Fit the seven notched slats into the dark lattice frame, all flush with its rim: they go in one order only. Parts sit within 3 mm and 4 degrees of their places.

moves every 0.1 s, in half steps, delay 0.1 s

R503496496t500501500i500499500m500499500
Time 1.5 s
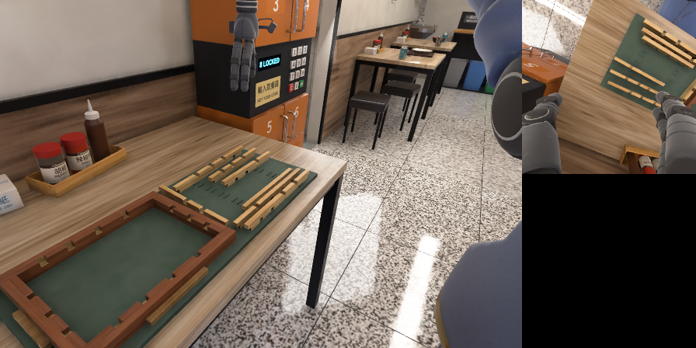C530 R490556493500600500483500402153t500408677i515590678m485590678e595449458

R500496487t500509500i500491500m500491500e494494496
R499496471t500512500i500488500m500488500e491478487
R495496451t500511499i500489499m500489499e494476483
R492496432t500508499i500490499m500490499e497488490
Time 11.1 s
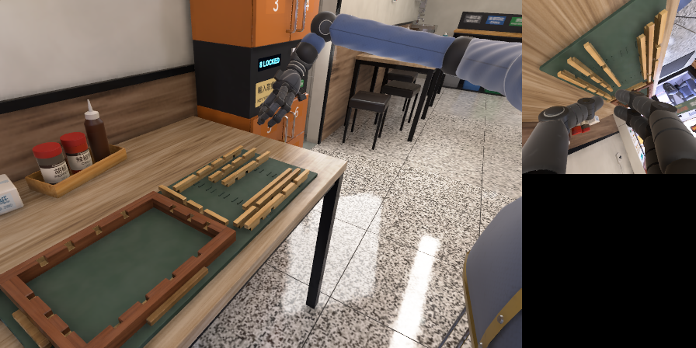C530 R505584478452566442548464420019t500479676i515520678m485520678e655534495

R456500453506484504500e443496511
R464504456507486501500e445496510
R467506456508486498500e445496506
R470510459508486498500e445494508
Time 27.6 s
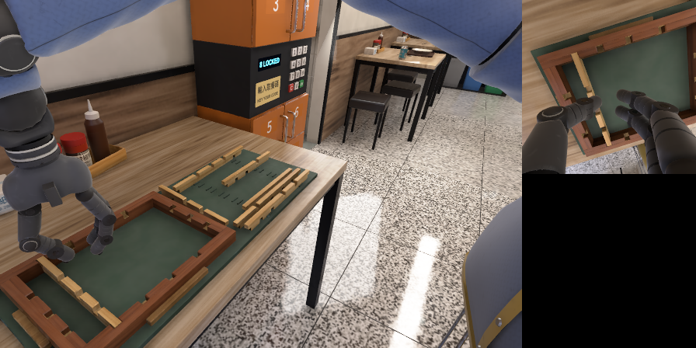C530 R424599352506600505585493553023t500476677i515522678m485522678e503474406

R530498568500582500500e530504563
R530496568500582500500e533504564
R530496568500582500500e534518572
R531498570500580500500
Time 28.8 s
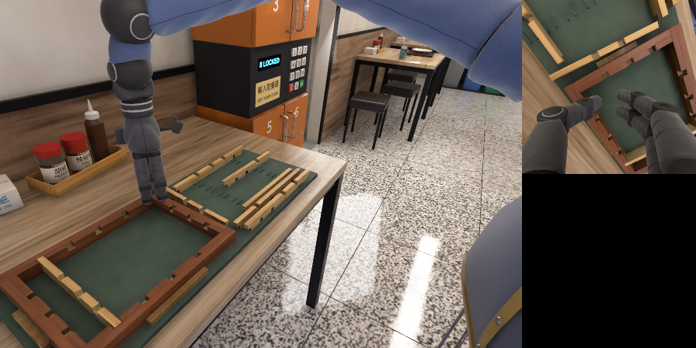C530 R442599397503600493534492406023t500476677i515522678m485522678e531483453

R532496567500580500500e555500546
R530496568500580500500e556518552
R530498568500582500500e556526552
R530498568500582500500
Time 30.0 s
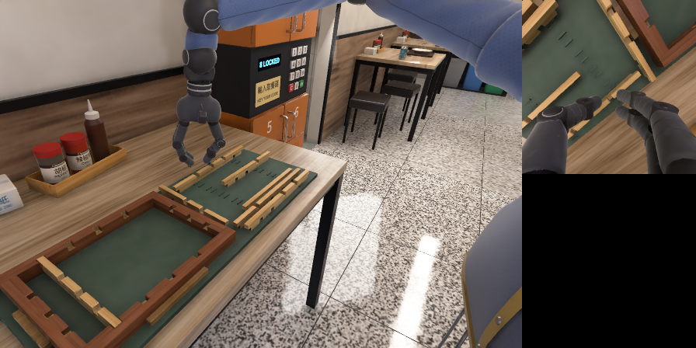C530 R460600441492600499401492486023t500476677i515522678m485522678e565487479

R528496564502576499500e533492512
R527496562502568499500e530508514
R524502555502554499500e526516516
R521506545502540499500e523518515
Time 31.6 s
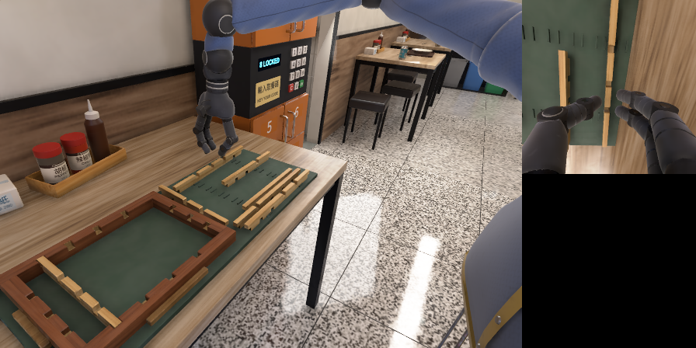C530 R469603462493600504415492551023t500476677i515522678m485522678e577489485

R503512501
R504530503503502501500
R502542504
R503540501
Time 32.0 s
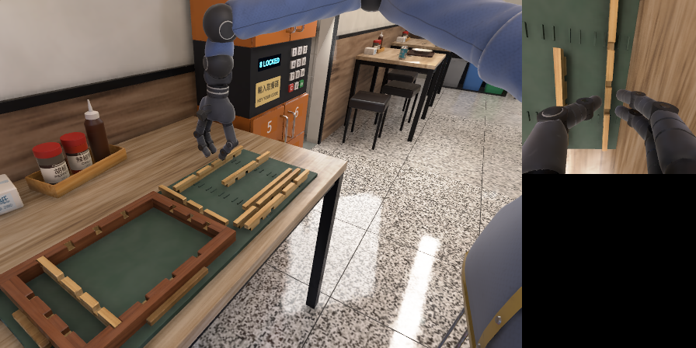C530 R469607463493600505415492552023t500477677i515522678m485522678e577491485

R502526499
R501510497
R501504497
hold
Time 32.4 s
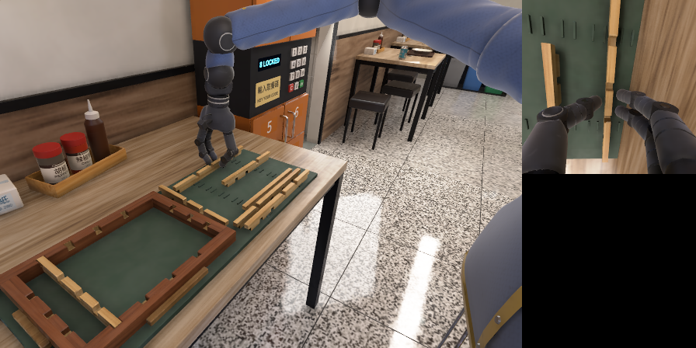C530 R469613463493600505415492552023t500477677i515522678m485522678e576495486

R501498497
Re497500499
hold
hold
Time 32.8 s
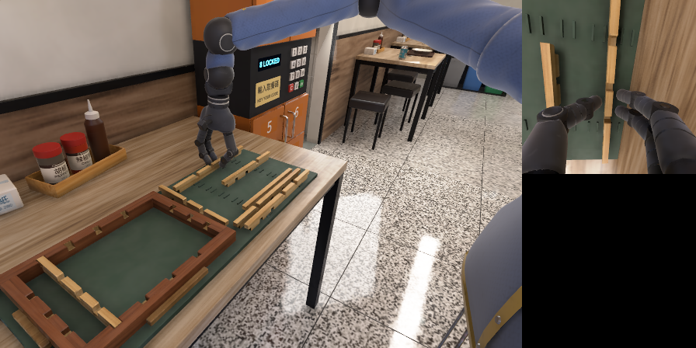C530 R469613463493600505415491552023t500477677i515522678m485522678e576495486

hold
Rt500504500i500496500m500496500
Rt500505500
Rt500505500i500495500m500496500
Rt500505500i500495500m500496500
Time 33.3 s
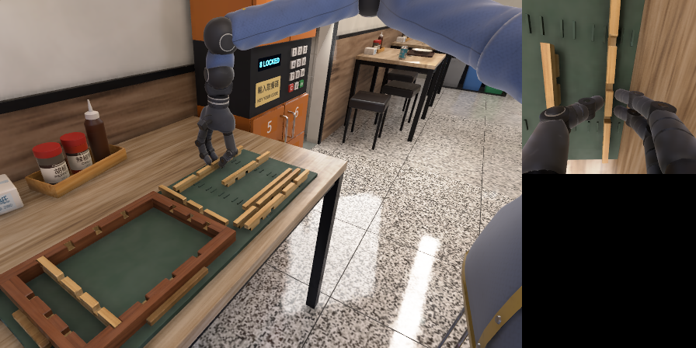C530 R469613463493600505415491552016t500480677i515518678m485519678e576494486

Rt500505500i500495500m500496500
Rt500505500i500495500m500496500
Rt500500499i500501500m500495500
Rt500506497i500495498m500496498
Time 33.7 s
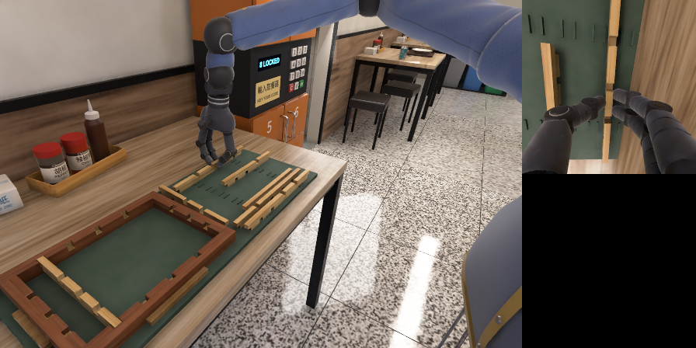C530 R469613463493600505415491552009t500484677i515515679m485516678e576494486

Rt500517492i500487494m500489495
Rt500527487i500480491m500482492
Rt500528485i500478490m500480491
R501490497t500527486
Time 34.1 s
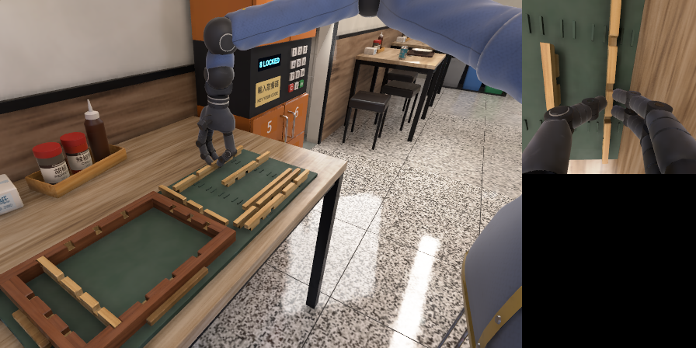C530 R469613463493600505415492552006t500486676i515514678m485514677e576494486

R501482497
R501464497
R501448497
R500438496500498500500e506472495
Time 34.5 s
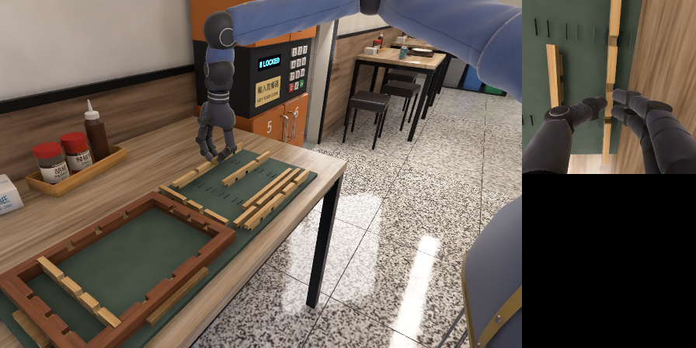C530 R469609463493600505415491552006t500486676i515514678m485514677e576493486

R498440492500494500500e504472494
R493458477500480500500e494480492
R488478459500464500500e484488490
R482492438500444500500e472488485
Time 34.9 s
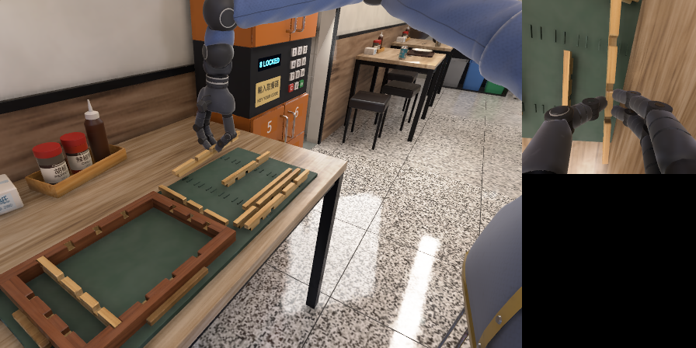C530 R468599460492600504410491543006t500486676i515514678m485514677e577487485

R475494421499428498500
R474496410499420498500
R472496409500420500500
R473496408500420500500e452484473
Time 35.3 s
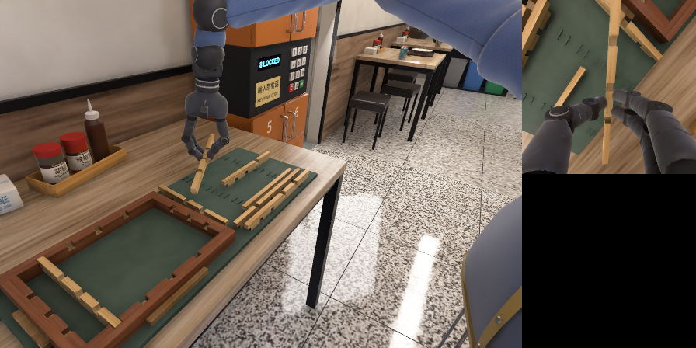C530 R463598444492600500401492493006t500486676i515514678m485514677e570484481

R474496405500422500500e448482468
R474496401498422501500e446482465
R476498400498420501500e443486462
R476498400500420500500e441484458
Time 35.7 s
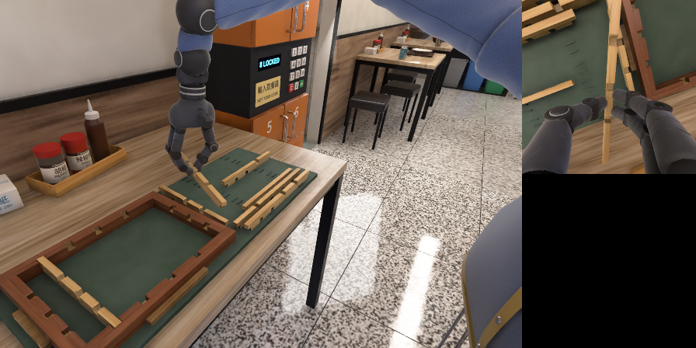C530 R458598424493600496420492440006t500486676i515514678m485514677e559480474

R478496399500420500500e438486453
R479496396499420498500e439484450
R481496395497420499500e438480444
R482498395497422499500
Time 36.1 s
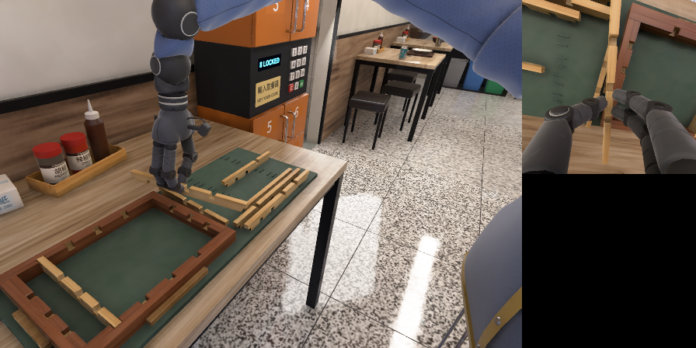C530 R453598403497600493467493406006t500486676i515514678m485514677e546475463

R485498395500422500500
R487496395500420500500
R489496395498422501500e440478427
R492496396498424501500e443476423
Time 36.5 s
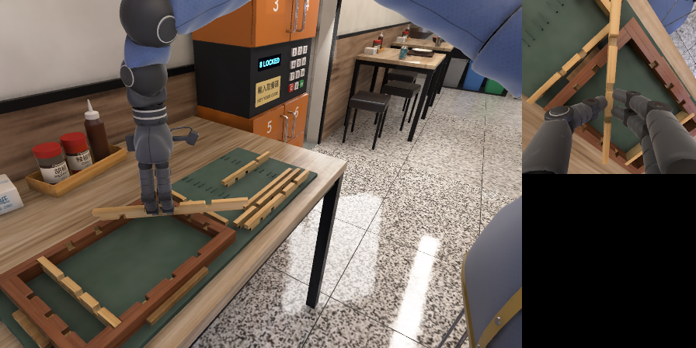C530 R450599381502600493524492403006t500486676i515514678m485514677e533471449

R493496398500426500500e446478420
R496498403500432500500e449484423
R497500414499442498500e457486430
R498498429499456498500
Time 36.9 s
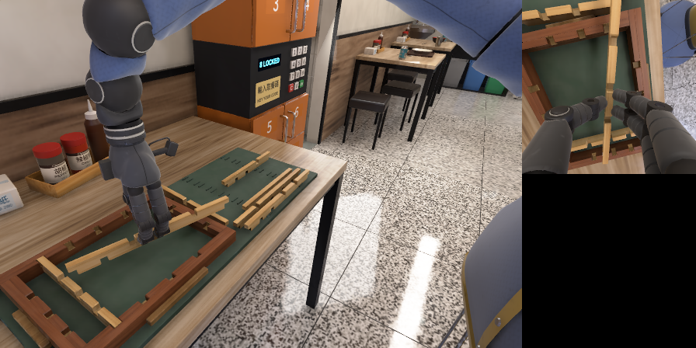C530 R449599360505600494569492428006t500486676i515514678m485514677e522465432

R498500443500468500500
R497502459498480501500
R498508474498488501500
R500512487
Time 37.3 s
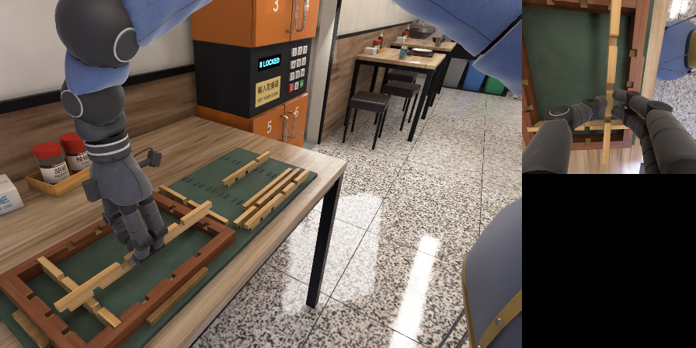C530 R448599350507600495582492444006t500486676i515514678m485514677e516463422

R501512493
R500512496
R501512497
R501510497t500526487m500479490
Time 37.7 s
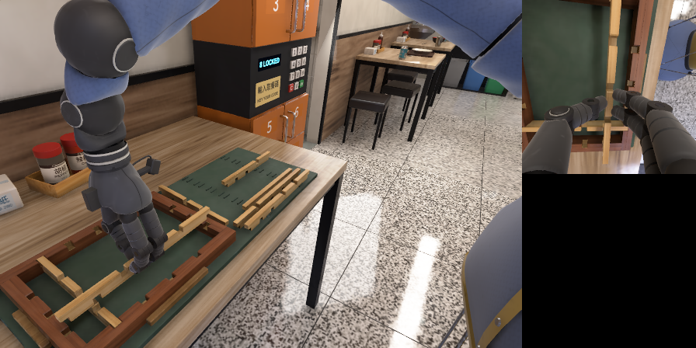C530 R448602348507600495583492445006t500486676i515514678m485514677e515465421

R501506497
hold
hold
R501498497
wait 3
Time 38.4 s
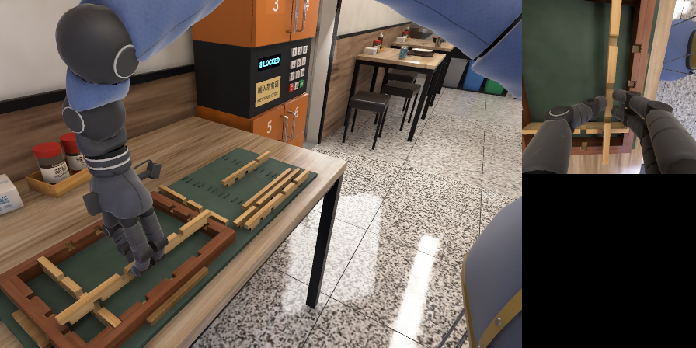C530 R448604348507600495583492445006t500486676i515514678m485514677e514466421

hold
R502498499
hold
hold
R501498497
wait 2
R500500496
R499504494
R498508492
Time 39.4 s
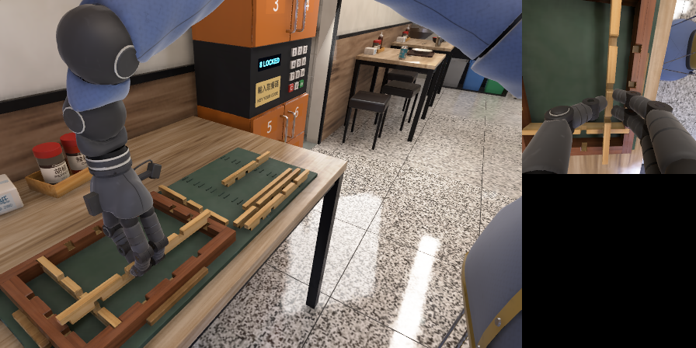C530 R448604348507600495583492445006t500486676i515514678m485514677e514467421

R498510492501498502500
R499512494499498503500
R501512497497500504500
R502512499495500503500
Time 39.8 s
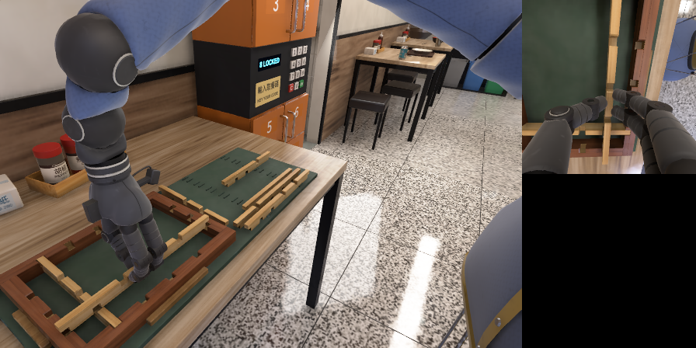C530 R448607347506600495583492445006t500486676i515514678m485514677e513468421

R502510499
R503506501498500501500
R503502501e501500502
R504498503
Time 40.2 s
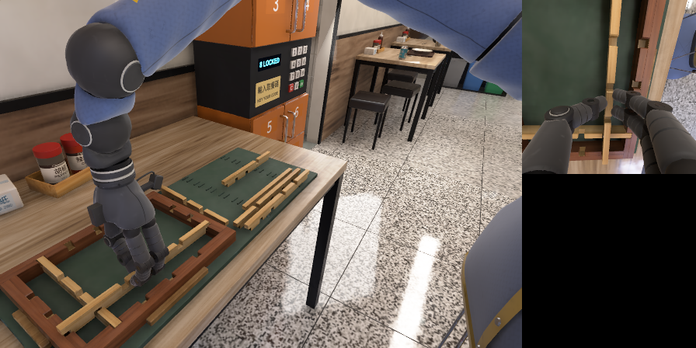C530 R448609348505600492583492446006t500486676i515514678m485514677e513471423

R505498502
R505502502
R502506499
R498508496502500499500
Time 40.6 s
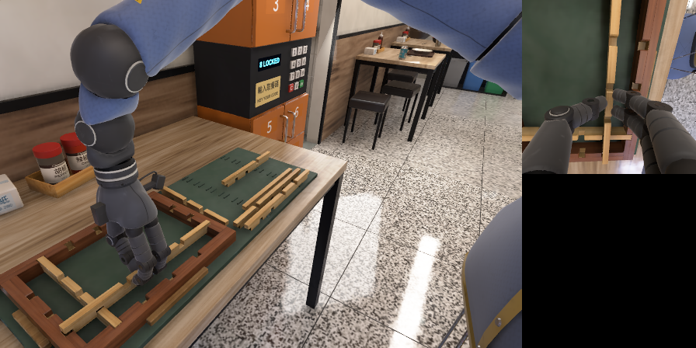C530 R448610348504600492583492446006t500486676i515514678m485514677e514470424

R496508493504500498500
R498508492505500497500
R499506494
R500504496
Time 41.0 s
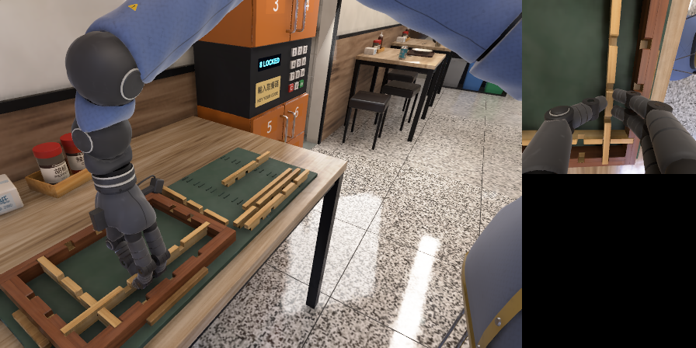C530 R448612348506600494583492445006t500486676i515514678m485514677e512471421

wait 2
R500502496t500513495i500488496m500489496
Rt500499500i500499500m500499500
Rt500499500i500501500m500501500
R500500496t500498500i500503500m500503500
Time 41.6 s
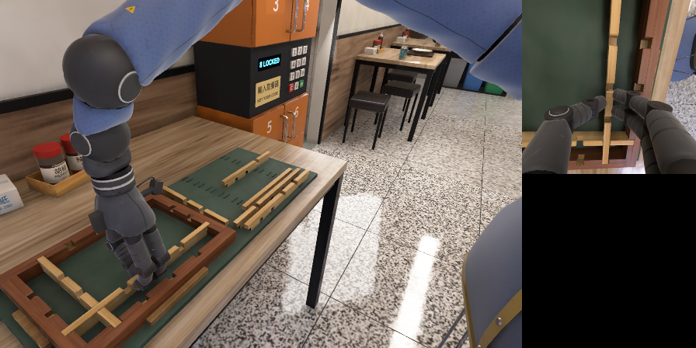C530 R448612348506600495583492445009t500484676i515515678m485515678e511471421

R499492498t500497500i500504500m500504500
R501480497
R501462497m500501500
R502450499500502500500t500498500
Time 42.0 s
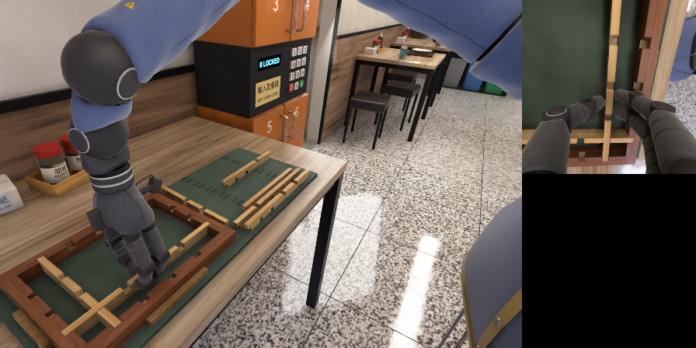C530 R448610348506600495583492445016t500481677i515519678m485519678e512471421

R500448513503514501500m500501500
R497456533503530501500e523484524
R492472556503552501500t500499500e527500545
R492488573504570503500e528520560
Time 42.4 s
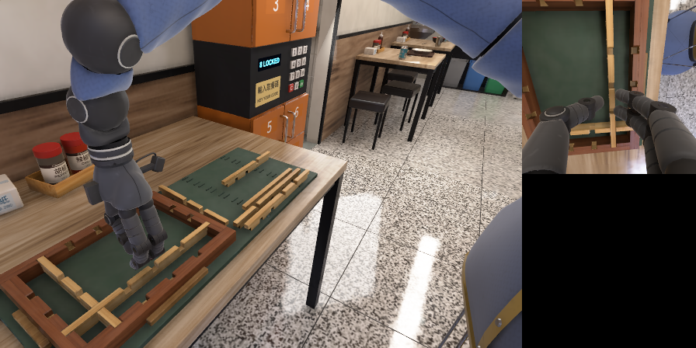C530 R447601353504600495574493433018t500480677i515519678m485519678e516465424

R491496583504580503500e529526562
R490498586505582502500
R490496586507580501500
R491496583507580501500
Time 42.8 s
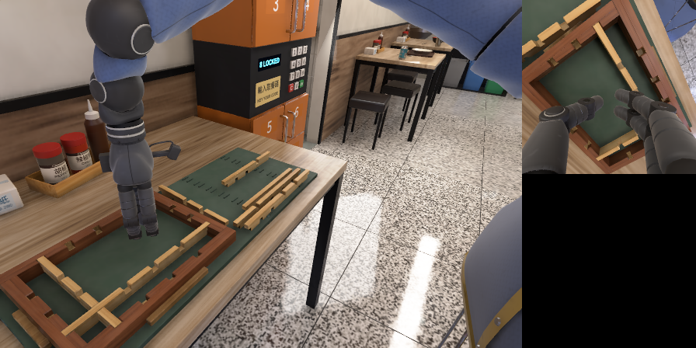C530 R445600371501600496526496404018t500479677i515519678m485520678e523469436

R491496583507582501500e520522539
R490498586506582499500e519518533
R488498587506582499500
R490498586505580497500
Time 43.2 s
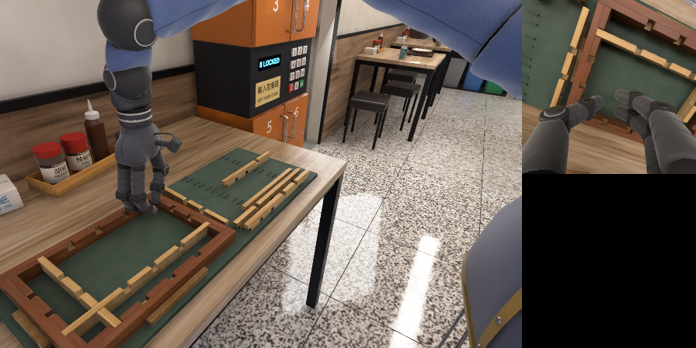C530 R442600389500600500467500405018t500479677i515519678m485520678e528473445

R489496584505580497500
R489496584505580497500e505526520
R488498582504576495500e505518513
R490496581504570495500e503498501
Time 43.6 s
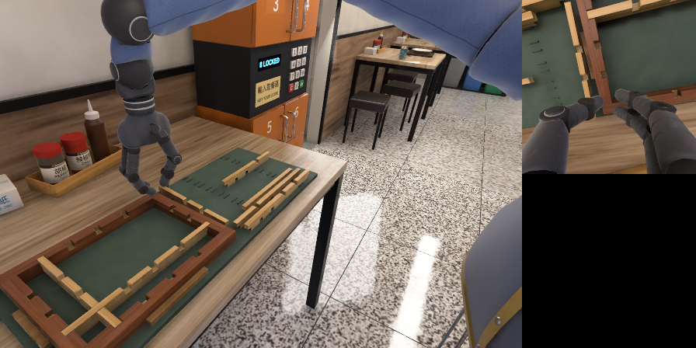C530 R440600408503600502421504439018t500479677i515519678m485520678e531479451

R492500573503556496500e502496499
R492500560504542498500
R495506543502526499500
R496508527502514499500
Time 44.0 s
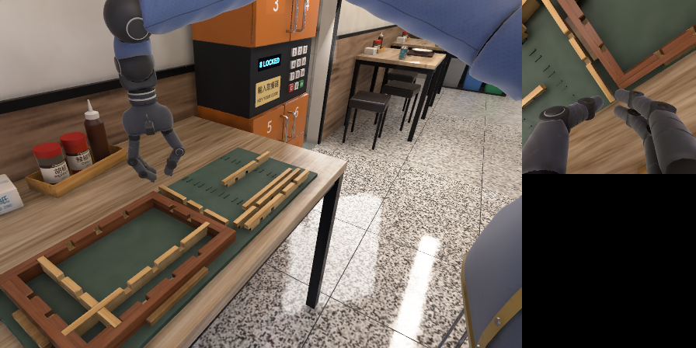C530 R438601423506600501404507473018t500479677i515519678m485520678e532479453

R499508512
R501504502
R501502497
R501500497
